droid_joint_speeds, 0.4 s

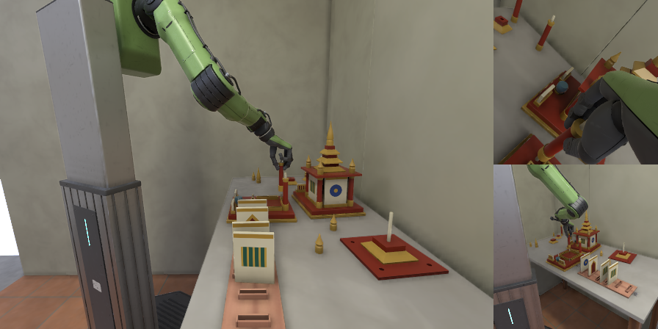R joints -21 39 102 -59 68, 363 -433 167, 3 -3 -100, 69 -72 4, 10, tips 15 33 124, 24 57 125, 6 58 125, -10 36 63. Torso joints 933. Base. Camera -482 -747 354, 86 48 -19, 48 -87 -3

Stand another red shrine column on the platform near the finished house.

[0.01, -0.02, -0.03, 0.03, -0.04, 1.00, 0.000, 0.000, 0.000, 0.000, 0.000, 0.000, 0.000, 0.000, 0.000, 0.000, 0.000, 0.000, 0.000, 0.000, 0.000, 0.000]
